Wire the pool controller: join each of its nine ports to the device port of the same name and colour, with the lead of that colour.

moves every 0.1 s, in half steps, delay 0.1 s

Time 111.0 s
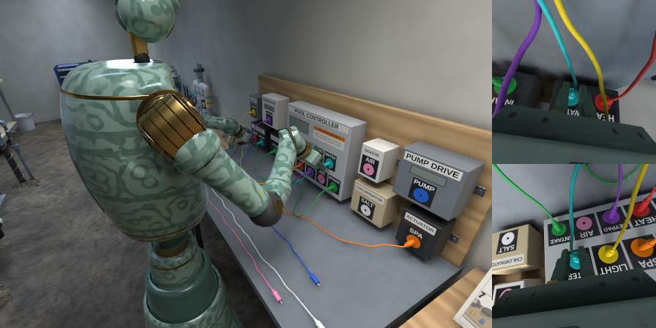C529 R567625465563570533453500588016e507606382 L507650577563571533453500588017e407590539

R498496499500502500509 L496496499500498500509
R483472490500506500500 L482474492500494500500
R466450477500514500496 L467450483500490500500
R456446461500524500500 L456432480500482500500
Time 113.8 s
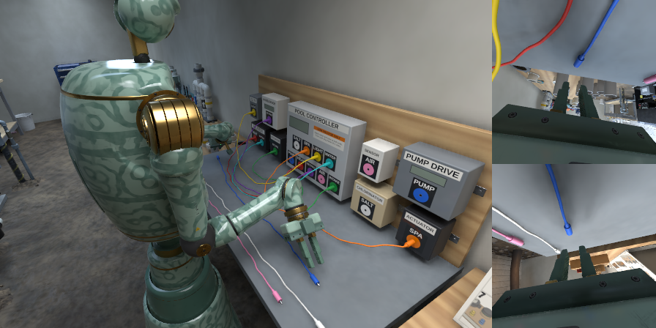C529 R542649372529571436591500541021e463621373 L453649568471571564409500459020e397604524

L498498500
hold
hold
R500516500500502500500 L505516495500512500500
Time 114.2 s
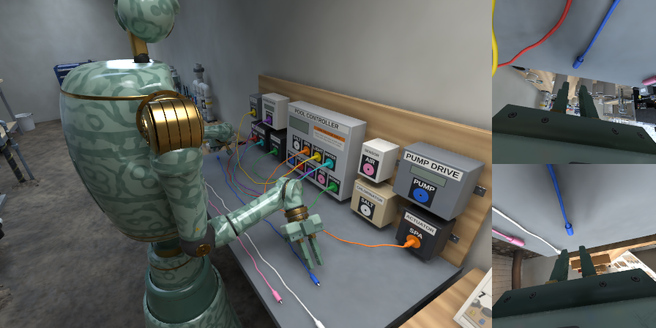C529 R542649371529571436591500541021e463621373 L453649568471571564409500459020e397604524

R498534500500504500500 L508532490500522500500
R498540500500504500500 L505538488500520500500
R498536500 L504534491500516500500
R498530499500502500500 L503530495
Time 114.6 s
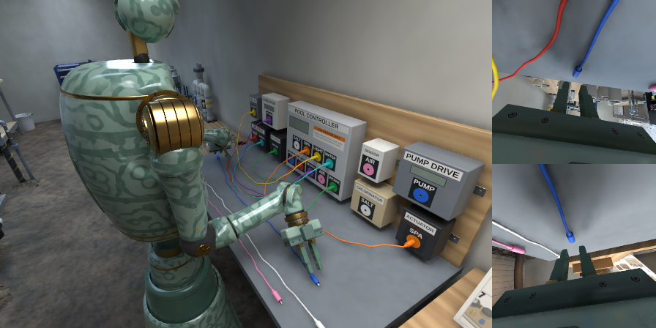C529 R542655371527571435592500539021e463621373 L454654567478570567405500469020e395602526

R498524499 L500526498500504500500
R500522500 L500524498
R500522500e505500488 L500522498
L500512500
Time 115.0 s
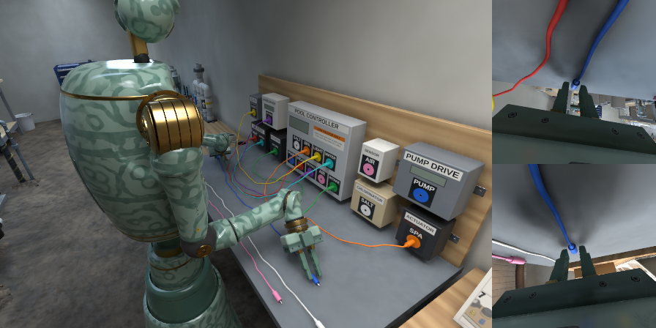C529 R542661371527571434593500538021e463621372 L454660566481570568404500473020e395603525

hold
R500506500
L500500500
hold
L500504500
L500506500
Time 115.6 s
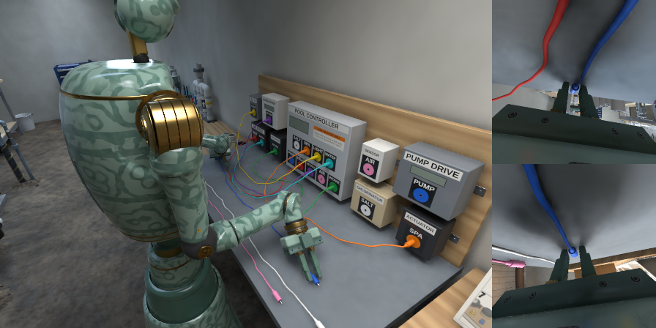C529 R542662371527570434593500538021e464621371 L454662566481570568404500473020e395603525

L500508500
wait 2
R500504500 L499502504
R500502500500500502479 L497500507498500500480
L498498509
